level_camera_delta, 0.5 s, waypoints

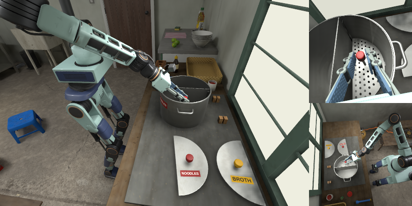R 132 429 570, 73 69 1, 1 1 -100, 28. Base. Camera 587, -2 63 78, 100 3 0

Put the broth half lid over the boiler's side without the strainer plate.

R497484500499501500512 B500500500
